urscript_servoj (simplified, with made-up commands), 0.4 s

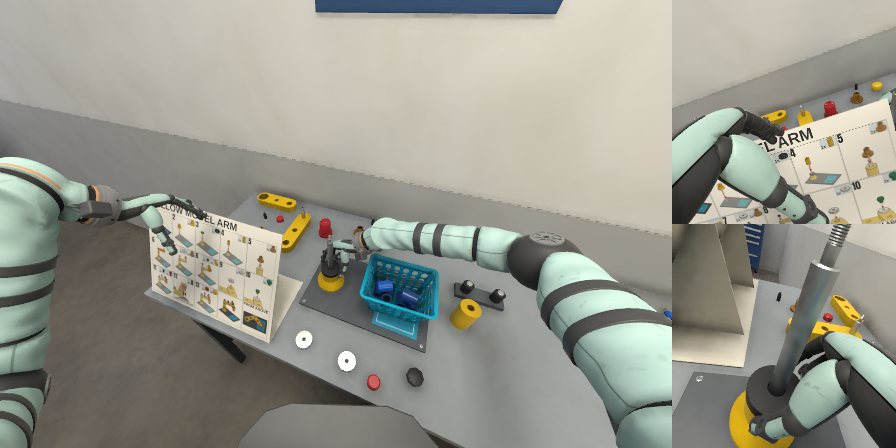R joints 73 33 -87 74 122 -31 5, 499 27 80, -34 34 -88, 70 71 0, 40, tips 13 5 104, 13 77 105, 5 38 53. L joints 23 49 20 123 114 -121 75, 419 309 309, -3 -42 -91, -100 9 0, 81, tips 13 10 103, 18 -89 104, 3 -90 105. Torso joints 299. Base. Head 2 40. Camera 115 4 632, 72 2 -70, 3 -100 0
right: servoj([1.2778, 0.5839, -1.5203, 1.2926, 2.1343, -0.5486, 0.0948])
right: rq_move(130)
right: set_thumb([0.013, 0.005, 0.104])
right: set_index([0.013, 0.077, 0.105])
right: set_middle([0.005, 0.038, 0.053])
left: servoj([0.3955, 0.8581, 0.3528, 2.1388, 1.9923, -2.1097, 1.3079])
left: rq_move(0)
left: set_thumb([0.013, 0.010, 0.103])
left: set_index([0.018, -0.089, 0.104])
left: set_middle([0.003, -0.090, 0.105])
set_torso([0.299])
set_base([0.000, 0.000, 0.0000])
set_head([0.0272, 0.6992])

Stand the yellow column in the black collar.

right: servoj([1.2819, 0.5882, -1.5188, 1.2964, 2.1364, -0.5524, 0.0985])
right: rq_move(113)
right: set_thumb([0.013, -0.001, 0.104])
right: set_index([0.013, 0.079, 0.105])
right: set_middle([0.005, 0.037, 0.061])
set_base([0.000, 0.000, 0.0002])
